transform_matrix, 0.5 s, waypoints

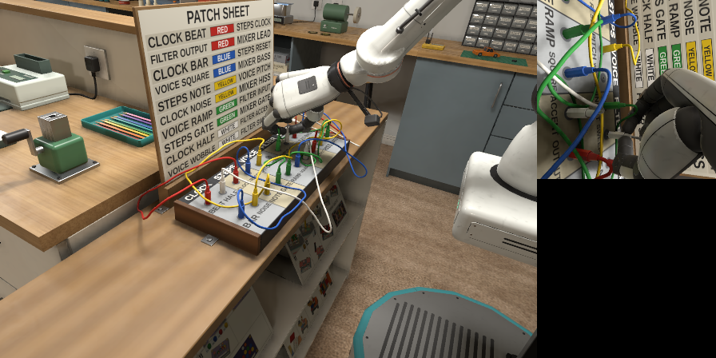R 598 84 68, 39 -46 -80, 76 65 1, 0, tips 24 52 155, 26 78 157, 9 62 101, -14 58 90, -30 56 81. Base. Camera 245 830 421, 40 -76 -51, -87 -50 6
matrix: -0.511 0.764 0.394 0.598 0.610 0.645 -0.459 0.084 -0.605 0.006 -0.796 0.068; gripper: 0.000; thumb: 0.024 0.052 0.155; index: 0.026 0.078 0.157; middle: 0.009 0.062 0.101; ring: -0.014 0.058 0.090; little: -0.030 0.056 0.081
base: 0.000 0.000 0.000

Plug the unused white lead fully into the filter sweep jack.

matrix: -0.512 0.764 0.394 0.598 0.610 0.646 -0.459 0.082 -0.605 0.006 -0.796 0.063; thumb: 0.025 0.056 0.153; index: 0.027 0.074 0.155
